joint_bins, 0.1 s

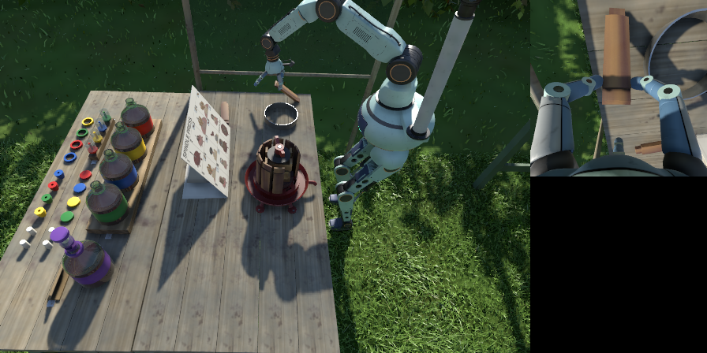R joints 26 53 78 1 54 -83, 480 -253 95, -19 5 -98, 55 83 -6, 99, tips 0 -33 146, 23 14 147, -98 57 127. Torso joints 300. Base. Camera 525 1179 1165, 0 -61 -79, -100 -3 3

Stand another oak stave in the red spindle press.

133 112 151 145 102 110 152 128 128 128 128 128 128 128 128 128 128 128 128 128
